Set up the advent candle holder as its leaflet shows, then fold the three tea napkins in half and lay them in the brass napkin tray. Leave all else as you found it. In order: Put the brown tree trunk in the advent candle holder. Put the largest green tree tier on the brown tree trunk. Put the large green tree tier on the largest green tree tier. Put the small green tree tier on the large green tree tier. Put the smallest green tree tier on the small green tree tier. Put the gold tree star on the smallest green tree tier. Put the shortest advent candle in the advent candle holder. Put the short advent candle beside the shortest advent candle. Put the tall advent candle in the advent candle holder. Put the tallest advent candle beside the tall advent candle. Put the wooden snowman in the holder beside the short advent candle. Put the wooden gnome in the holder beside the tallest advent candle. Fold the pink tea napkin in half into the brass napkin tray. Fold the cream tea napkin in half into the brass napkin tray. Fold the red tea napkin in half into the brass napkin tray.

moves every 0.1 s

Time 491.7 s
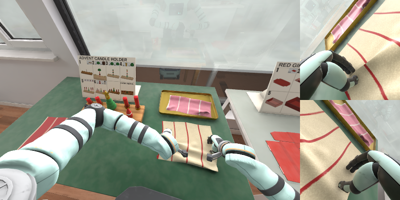C546 R573644305500600500518500598035t513517604i517563605m503565605e612607222 L520644315500600501482500402013t514470602i517447603m503441604e447585315 E515538

Rt500493500i500506500 Lt499506502i500497501
R500500500t500494500m501503501 Li500499501m500502501
Ri501505500m501503501
R499499500
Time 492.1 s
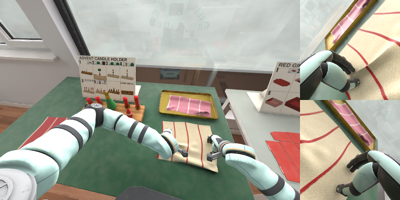C546 R573644306500600500518500598044t513510604i518568605m504566605e612607222 L520644315500600501482501402019t513475603i517446605m503442605e447585315 E515538

Ri500499500m500504501 L499499499
R499499499t500501500
Rt500502500
Rt500503500
R499498500t500499500i500502500m500507500
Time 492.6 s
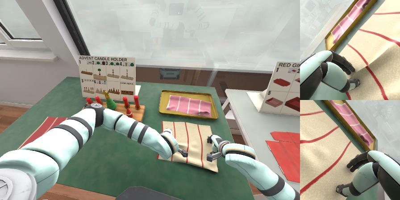C546 R573644305500600500518500598044t513511604i518567605m504567605e612607222 L520644315500600501482501402019t513476604i517446605m503442605e446585315 E515538

R500497500501500500500 Lt500501501i500499501
R499497498t500496500i500504500m500508500 Lt500502501i501498501
R499498495m500502500 Lt500503501i501498500
R499499495m500499500 Li501497500
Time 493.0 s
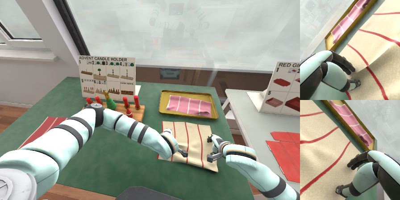C546 R573644305500600501518499598051t513509604i518570605m504574605e612607220 L520644315500600501482500402020t513477604i517445605m503442605e446585315 E515538

R499500497m500497500 Li500497500
R499500499 Li500499500
R499501499 L499501499
R499501499 Lt500502500m500501500
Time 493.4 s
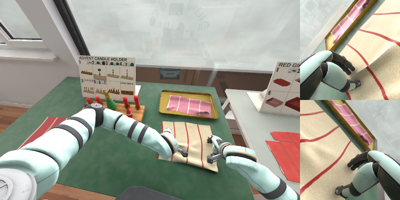C546 R573644304500600501518499598052t513507604i518571605m504572605e612607220 L520644315500600501482500402022t513477604i518443605m503442605e446585315 E515538

hold
Rt500505500i500495500m500495500 Lt500496500i500505500m500505500
hold
Ri500495500 Lm500505500
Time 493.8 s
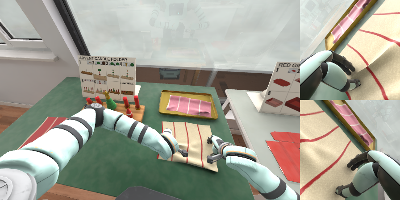C546 R573644304500600501518499598050t512508604i518569605m504572605e612607220 L520644315500600501482501402020t513477604i518444605m503444605e446585315 E515538

Rt500505500i500495500m500495500 Lt500495500i500505500m500505500
Ri500495500m500495500 Lt500495500i500505500m500505500
Rt501505500i500495500m500495500 Lt500494500i500505500m500505500
Ri500495500m500495500 Lt500498500i500505500m500506500
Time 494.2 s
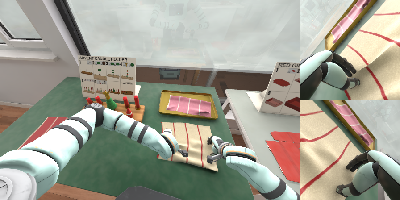C546 R573644304500600501518499598042t512510604i518563605m504568605e612607220 L520644315500600500482500402012t512475605i518451605m503450606e447585315 E515538

Rt501505500i500495500m500495500 Li500505500m500506500
Ri500495500m500495500 Li500506500m500506500
Rt500505500i500495500m500495500 Li500506499m500506499
Ri500495500m500495500 Li500506498m500506499
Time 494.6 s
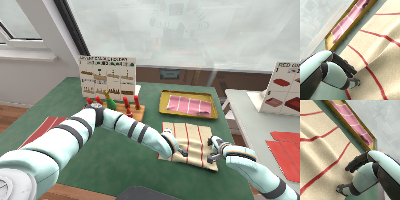C546 R573644304500600501518499598037t512511604i518557605m504564605e612607220 L520644315500600500482500402007t512475605i518456606m503455606e447585315 E515538

Rt500506500i500495500m500495500 Li500505498m500506499
Ri500495500m500495500 Lt501491498i499502499m500501499
Rt500506500i500494500m500495500 Lt502481494i498508497m501503498
Rt501506500i500494500m500494500 Lt503472489i498514493m501505496
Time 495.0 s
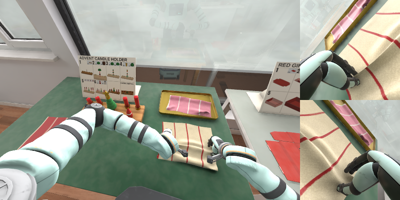C546 R573644304500600501518499598029t512513605i518551606m504559606e612607221 L520644315500600500482500402000t513472605i518459605m503460604e447585315 E515538

Rt501507500i500494500m500494500 Lt503471487i498517492m501507496
Rt500507500i500493500m500494500
Rt500507500i500492499m500494500
Rt500507500i500497499m500494500 Li498516491
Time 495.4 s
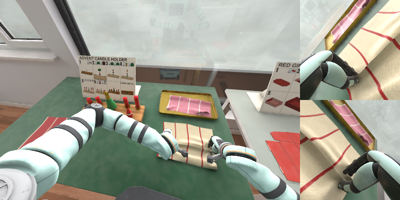C546 R573644304500600501518499598018t512518605i518547607m504552606e612607220 L520644315500600500482500402000t513470604i518461605m506460604e447585315 E515538

Rt500508499m500494499 Lm498507496
Rt501508499i500500499m500494499
Rt501504500m500494500
Ri500503500
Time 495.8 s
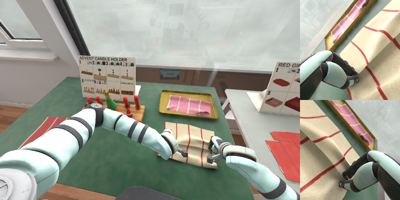C546 R573644304500600501518499598010t512521605i517542605m504546605e612607221 L520644315500600500482500402000t513470604i518460605m506460604e447585315 E515538

Rm500495499
Rt500503499i500504500m500494499
Rt501510498i500496499m500498499
Rt502520494i499489495m500495497
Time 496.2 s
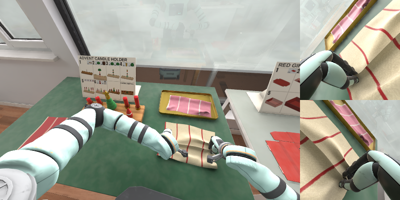C546 R573644304500600501518499598007t512521605i517541605m503542606e612607221 L520644315500600500482500402000t513470604i518460605m506460604e447585315 E515538

Rt503529490i498484492m501493495
Rt504531488i498483491m501492495
hold
hold
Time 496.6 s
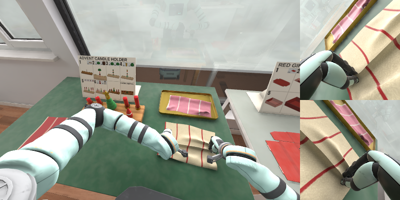C546 R573644304500600501518499598000t512527604i518538604m505541604e612607221 L520644315500600500482500402000t513470604i518460605m506460604e447585315 E515538

R500500500t504528488i497484491m499491496 L499500500
R500499500 L499499500
R499498500 L499498500
R499497499t504529488m499491495 L499497500
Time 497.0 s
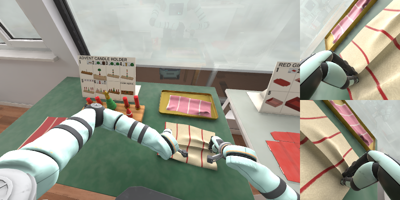C546 R573644304500600501518499598000t512527604i518538604m505541605e612607220 L520644315500600500482500402000t513470604i518460605m506460604e446585315 E515538

hold
Rm500490495
Rt504530487
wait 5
R500497500 L499497499
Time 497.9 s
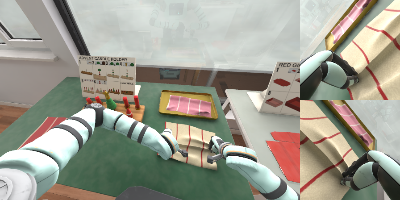C546 R573644304500600501518499598000t512526605i518538604m502539605e612607220 L520644315500600500482500402000t513470604i518460605m506460604e446585315 E515538

R500495500 L499496500
R499494499 L499494500
R499493499 L499492499
R500491499 L500491499
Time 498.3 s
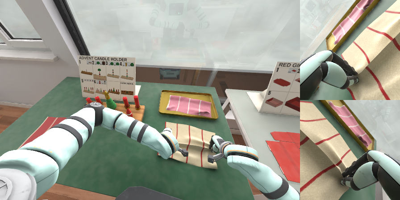C546 R573642304500600501518499598000t512526605i518538604m502539605e612607220 L520642315500600500482500402000t513470604i518460605m506460604e446584315 E515538

R500490499 L500491499501500499500
R499488500501501500500 L499488500501501499500
R499484500 L499484500501502500500
R500480500501502500500 L499480500502502500500
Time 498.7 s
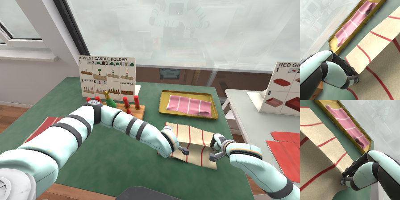C546 R573637304500600502518498598000t512526605i518538604m502539605e613606221 L520637315501600501481501402000t513470604i518460605m506460604e446582316 E515538

R500476501502502499500 L499477501502501500500
R500475501503501499500 L499476500502501500500e501486506
R500476501503500499500 L500476501504500499500e502486505
R501476501504500499500 L500475501504500499500e502488504
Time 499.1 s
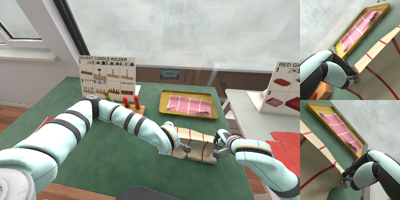C546 R573626305501600506520494598000t512526605i518538604m502539605e614605224 L520626316501600506480506402000t513470604i518461604m506460604e446576318 E515538

R501476501504500499500 L500475501504500499500e502487504
R500476501504500499500 L500476502504500500500
R501475503504500499500 L500476503504500500500
R501476505504500499500 L500477505504500499500
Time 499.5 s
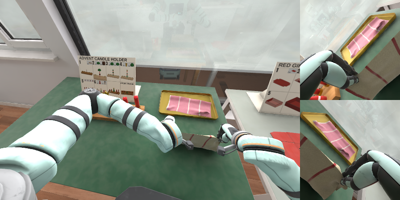C546 R574617306502599511520488597000t512527605i518538604m502539605e615602227 L521617317502599511479511403000t513470604i518461604m506460604e447570320 E515538

R502478508504500499500 L501478508504500499500
R502480511505500499500 L502480511505500499500
R503481513505500499500 L502481513505500499500
R503482514505500499500 L502482514505500499500
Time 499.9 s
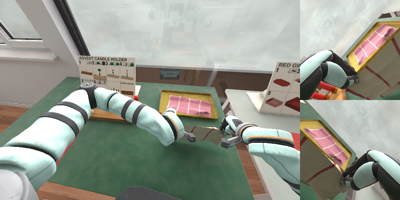C546 R575607311504598519520481596000t512527605i518538604m502539605e616600232 L522607323504598519480519404000t513470604i518461604m506460604e447565321 E515538

R503482514505500499500 L502483514505500499500
R503485512505500499500 L502485512505500499500
R502487510504500499500 L502487510504500499500
R501490507503500499500 L501490507503500499500
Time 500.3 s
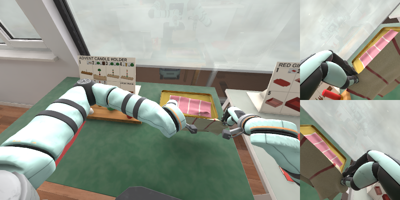C546 R577601317505597525520474595000t512527605i518538604m502539605e616598236 L524601329505597525480526405000t513470604i518461604m506461604e447562322 E515538

R500493505 L500493505
R500495502501500500500 L499496502501500500500
hold
hold
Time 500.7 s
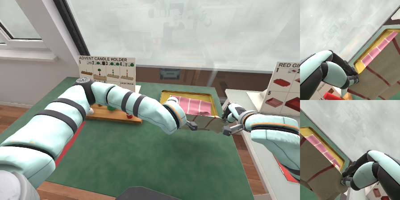C546 R577599319505596527520473594000t512527605i518538604m502539605e616597237 L524600330505596527480527406000t513470604i518461604m506461604e446561322 E515538

R499499499
hold
hold
hold
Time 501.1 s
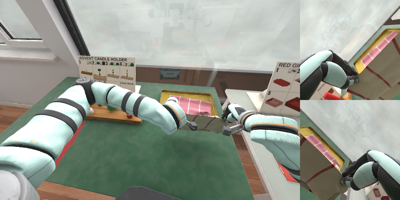C546 R577600319505596527520473594000t512527605i518538604m502539605e616597237 L524600330505596527480527406000t513470604i518461604m506461604e446561322 E515538

hold
hold
hold
hold
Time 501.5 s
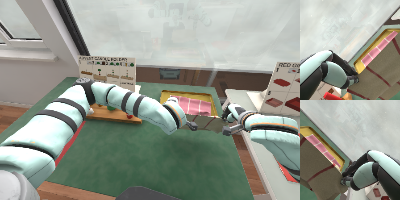C546 R577600319505596527520473594000t512527605i518538604m502539605e616597237 L524600330505596527480527406000t513470604i518461604m506461604e446561322 E515538

hold
hold
R500498505501500500500 L500498505501500500500
R501497512502500499500 L501498512502500500500
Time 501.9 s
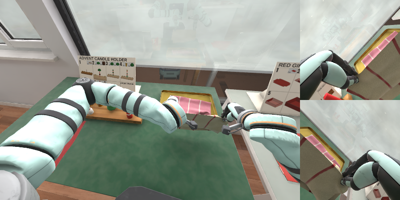C546 R577599321505596528520472594000t512527605i518538604m502539605e616597238 L524599332505596528480528406000t513470604i518461604m506461604e446561322 E515538

R503497518503500499500 L502498519503500499500
R503497524504500499500 L502497525504500499500
R504497532505500499500 L503496531505501499500
R505496537506500499500 L504496537505501498500
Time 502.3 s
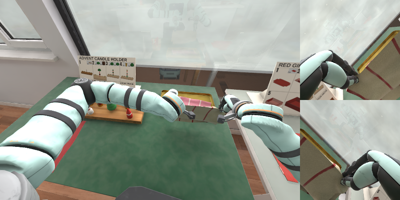C546 R579599334507594533519466592000t512527605i518538604m502539605e614597243 L526599345507594533480534408000t513470604i518461604m506461604e445561322 E515538

R505496539506500499500e495493519 L504497540506500498500e499495501
R505496539507500499500 L505496540507500498500e502494501
R506496539507500499500t504530487 L505496539507500499500e504497501
R506496539507500498500 L505497539507500499500e506498500
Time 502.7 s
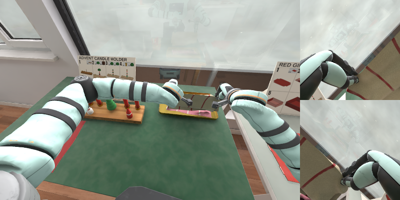C546 R582598352508591541519458589000t512527605i518539604m502539605e611594252 L529598363508591541482542411000t513470604i518461604m506461604e446559322 E515538

R506498539508500498500 L505499539507501498500e507500500
R506500538509500498500m502491495 L505500539508501498500e509502500
R506502538509499498500 L505501539509500498500e513504499
R506501539509499499500 L505501540509500497500e515503498
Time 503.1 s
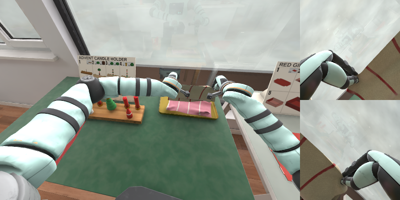C546 R585598367511586550517449584000t512527605i518538604m505540606e606591260 L532599378510586550482551416000t513470604i518461604m506461604e450560322 E515538

R506502538509500499500m500489494 L505502539509501498500e518504498
R506503537509500498500 L505502537509501498500e521506497
R505505532508500498500 L504505532508500498500e522508496
R504507524507500499500 L503508525507500498500
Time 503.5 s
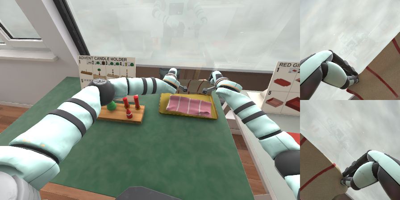C546 R588601386512579560516438577000t512527605i518539604m503540606e599588268 L535601397512579560484562423000t513470604i518461604m506461604e459561320 E515538

R503508516506500499500m501490494 L502509517506500499500
R502507509504500499500 L501507510504500499500
R501503504
R500499500 L499499499
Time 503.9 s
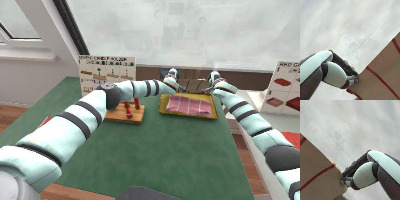C546 R589604390513576564516435574000t512527605i518539604m504540606e594588271 L536604401513576564485565426000t513470604i518461604m506461604e464565319 E515538

L498498499501500500500
hold
hold
hold
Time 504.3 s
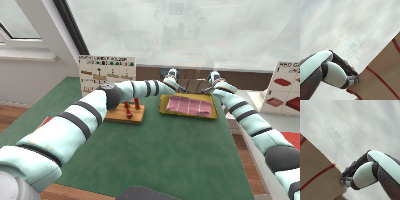C546 R589604390513576564516435574000t512527605i518539604m504540606e594588271 L536604401513576564485565426000t513470604i518461604m506461604e464565319 E515538

hold
hold
hold
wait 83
R500499499501500500500 L499499499
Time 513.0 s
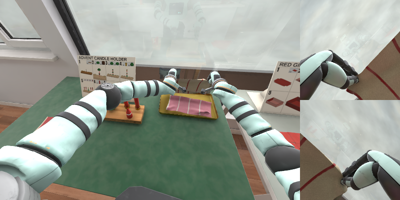C546 R589604390513576564516435574000t512527605i518539604m504540606e594588271 L536604401513576564485565426000t513470604i518461604m506461604e464565319 E515538

R500501500 L499500500
R500503501 L499502501501500500500
R500504501501500499500 L499503502
R500506501 L499505500
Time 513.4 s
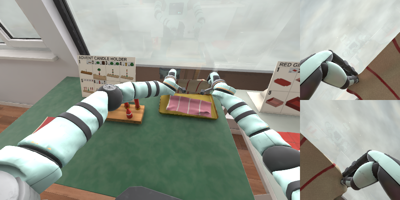C546 R589606391513575565515434573000t512527605i518539604m504540606e592589272 L536606402513575565485566426000t513470604i518461604m506461604e465566318 E515538

R500508501 L499506498
R499507498 L498504496
R498506494 L497503493
R498505491499500500500 L497502491499500500500
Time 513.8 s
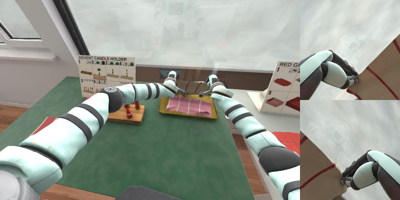C546 R589610391514575565515434573000t512527605i518539604m504540606e591591271 L536608401513575565485566426000t513470604i518461604m506461604e465568318 E515538

R499505491 L498501490
R499503490499500500500 L498501490498500500500
R499502489498500501500 L497501490
R498501489498500501500 L497500490498500501500
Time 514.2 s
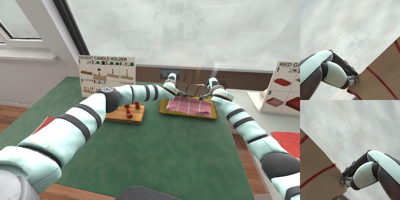C546 R588613387513576563516436575000t512527605i518539604m504540606e593594268 L535610397513577563485564425000t513470604i518461604m506461604e462569318 E515538

R498501489498500500500 L498500491
R499500491498500500500 L498500492499500500500e499497500
R499500492 L498500493498500500500e499497500
R499500493499500500500 L498499495
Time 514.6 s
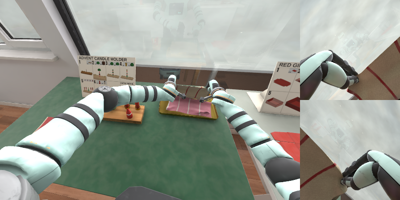C546 R588614383513578561516437576000t512527605i518539604m504540606e595596265 L535611394513578561484562423000t513470604i518461604m506461604e460568319 E515538

R499499495499500500500 L498499496
hold
hold
hold
hold
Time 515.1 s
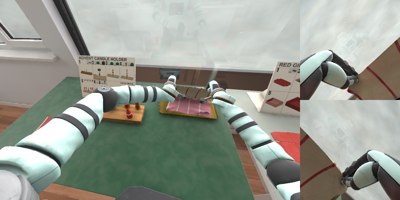C546 R588614382513579560516438577000t512527605i518539604m504540606e595596265 L534611393513579560484562423000t513470604i518461604m506461604e460568319 E515538

hold
R499493499499500500500 L499493499
R499487499 L499488499499500500500
R500481500499500500500 L499482499498500501500
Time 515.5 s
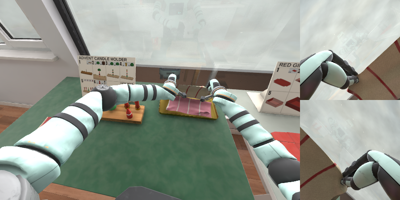C546 R588611382513579559516439578000t512527605i518539604m504540606e596595265 L534608393512580559484561422000t513470604i518461604m506461604e459567319 E515538

R500476499498500501500e508486506 L498478498498500501500
R498472492497500501500e512485502 L497475491497500501500
R497470484496500501500 L497474482495500501500
R497474476495500501500 L495478474494500501500e487485504
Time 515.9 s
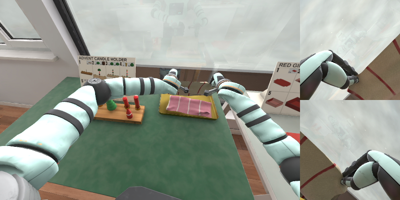C546 R587601379512582556517443580000t512527605i518538604m504540606e601590265 L534599389511582555483557419000t513470604i518461604m506461604e455561321 E515538

R496479471494500501500 L494482470494500501500
R495481469493500501500 L495484470494500501500
R495482469493499501500 L495485470494500501500
R495486468493500501500 L494488469493500502500e492492501
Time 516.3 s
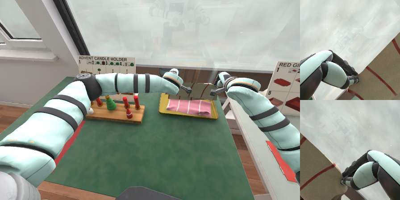C546 R585593366510587549518450585000t512527605i518538604m504540606e607589260 L532592376511587548482549415000t513470604i518461604m506461604e449557322 E515538

R494488467493500502500 L494490469493500502500e494492501
R496491470493500501500 L495493472493500502500e496495500
R496495475493500501500 L496495476494500502500e498497500
R497496482495500501500 L497497482495500501500e499497500
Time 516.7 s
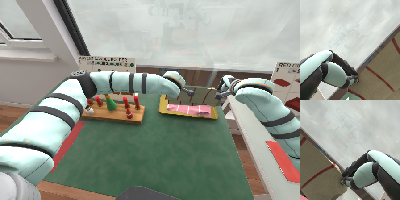C546 R583590353508591540519459589000t512527605i518538604m504540606e611589256 L530590364508591540481540411000t513470604i518461604m506461604e446555323 E515538

R497498483495500501500 L497498484495500501500
R495498470490500502500 L495497470491500502500
R495498465488500502500 L494498465489500502500
R502498515505500499500e497499506 L501498515505499499500e503503500
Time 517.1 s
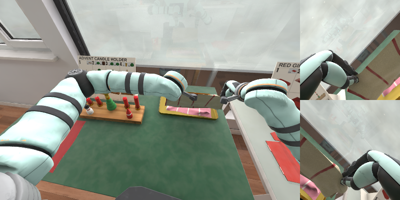C546 R581590341506596529519471594000t512527605i518538604m504540606e613589253 L528590352507596528480529406000t513469604i518461604m506461604e445553323 E515538

R509499564521500496500e485502518 L509499564521499496500e509510500
R504500535511500497500 L504502536511500498500
R496499478493500501500 L495500479493501501500
R492496448485500503500 L491495448485501503500e494494500
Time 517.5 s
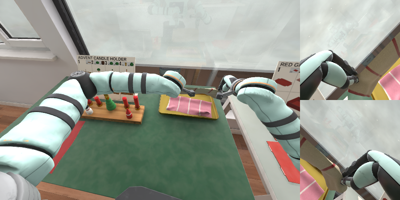C546 R582590348507593535519464591000t512527605i518538604m504540606e611589255 L529590359508593535481536409000t513470604i518461604m506461604e446555321 E515538

R493495452487500503500 L492494452487500503500
R502498513505500499500 L501498513505499499500
R509502567520500496500e484503519 L510502567521499496500e509512500
R505503538510500497500 L504503539511500498500
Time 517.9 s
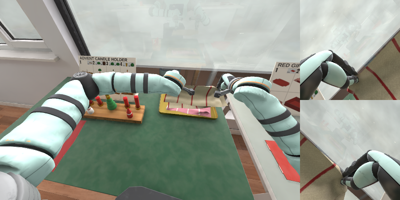C546 R584589357508590542519457588000t512527605i518538604m504540606e610590259 L531589368509590543482543412000t513470604i518461604m506461604e448556324 E515538

R496500479493500501500 L495500480493501502500
R491494447486500503500 L491495447485501503500e494495500
R493493451487500502500 L492494452487500503500
R502497512505500499500 L502497513505499499500
